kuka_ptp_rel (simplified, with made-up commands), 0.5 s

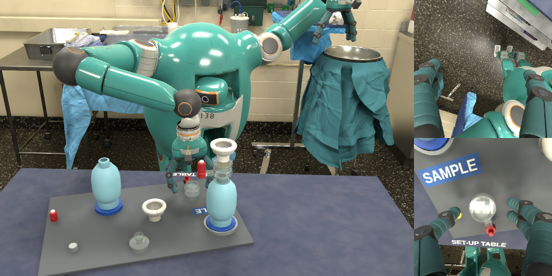R joints 98 74 -88 115 -84 72 -8, 432 -224 49, 1 5 -100, -38 -93 -5, 74, tips 0 -45 146, 12 45 147, -12 47 147. L joints 41 122 13 111 -42 112 -51, 257 357 360, 0 -1 -100, 0 -100 1, 126, tips 0 75 145, 12 -74 147, -12 -74 147. Torso joints 466. Base. Camera 1297 -594 647, -81 39 -44, 43 91 1

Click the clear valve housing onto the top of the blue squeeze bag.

R: PTP_REL {A1 -0.81, A2 -0.45, A3 -0.34, A4 -0.17, A5 -0.85, A6 -0.70, A7 0.60}
R: GRIP(65.3)
R: SET_thumb({thumb_x 0.0, thumb_y 3.9, thumb_z 0.0})
R: SET_index({index_x 0.0, index_y -6.9, index_z 0.0})
R: SET_middle({middle_x 0.0, middle_y -6.5, middle_z 0.0})
L: PTP_REL {A1 -0.09, A2 0.04, A3 0.01, A4 -0.02, A5 0.00, A6 -0.05, A7 -0.05}
